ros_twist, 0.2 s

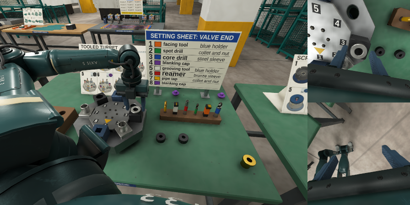R 352 -370 224, 0 0 -100, 0 -100 0, 110. L 352 369 143, 0 -1 -100, 56 -83 1, 54. Base. Head 40 40. Camera 94 55 506, 58 49 -64, 64 -77 0

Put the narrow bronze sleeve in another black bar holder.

right_twist: {linear: {x: 0.000, y: 0.000, z: 0.000}, angular: {x: 0.00, y: 0.00, z: 0.00}}
right_gripper: {position: 0.110}
left_twist: {linear: {x: 0.027, y: -0.087, z: 0.066}, angular: {x: 0.00, y: 0.00, z: 0.00}}
left_gripper: {position: 0.054}
cmd_vel: {linear: {x: 0.000, y: 0.000}, angular: {z: 0.00}}
head: {pan: 0.00, tilt: 0.00}
